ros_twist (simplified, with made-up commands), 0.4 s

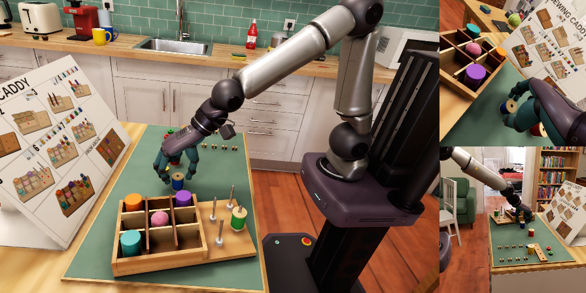R 566 105 898, 0 0 -100, 98 18 0, 38, tips 15 20 124, 24 73 125, 7 73 125, -10 41 66, -22 40 59. Base. Camera 551 626 1310, -13 -84 -52, -99 10 10

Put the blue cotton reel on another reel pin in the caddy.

twist: {linear: {x: 0.000, y: 0.000, z: 0.000}, angular: {x: 0.00, y: 0.00, z: 0.00}}
gripper: {position: 0.028}
thumb: {thumb_x: 0.000, thumb_y: 0.014, thumb_z: 0.000}
index: {index_x: 0.001, index_y: -0.019, index_z: -0.001}
middle: {middle_x: 0.000, middle_y: -0.014, middle_z: 0.000}
ring: {ring_x: 0.000, ring_y: 0.000, ring_z: 0.000}
little: {little_x: 0.000, little_y: 0.000, little_z: 0.000}
cmd_vel: {linear: {x: 0.000, y: 0.000}, angular: {z: 0.000}}
